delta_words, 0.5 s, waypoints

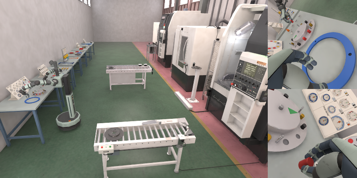R -2013 1354 3176, 1 100 0, -82 0 -57, 12, tips 13 27 104, 20 51 105, 4 51 105, -9 36 47. L -1944 1339 2535, 1 100 1, 12 0 -99, 41, tips 13 -12 104, 20 -66 105, 5 -67 105, -8 -34 56. Base. Camera 2307, 1 41 91, 100 -1 0

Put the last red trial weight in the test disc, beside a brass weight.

R left 10 down 29 near 83 ccw 2 close 12t502518493i498489496m500491496r500500500 L near 1 open 1t500500500i500500500m500500500r500500500 B500500500
